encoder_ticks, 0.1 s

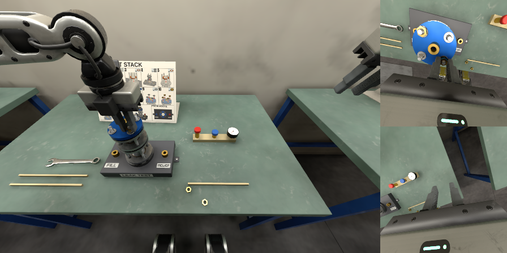R joints 117 78 -87 108 95 -104 -138, 401 -390 1125, 25 -5 -97, -20 -98 0, 29. L joints 114 49 -102 120 -73 88 67, 366 170 1028, 0 0 -100, -3 -100 0, 16. Torso joints 407. Base. Head 0 46. Camera 120 0 1281, 70 0 -72, 0 -100 0
3377,2930,1053,3279,3123,860,477,29,3345,2600,886,3409,1214,3046,2815,16,407,0,0,2048,2047,2570

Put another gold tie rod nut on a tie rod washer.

3377,2929,1053,3278,3123,860,477,29,3313,2608,919,3410,1202,3060,2520,13,406,0,0,2048,2048,2570
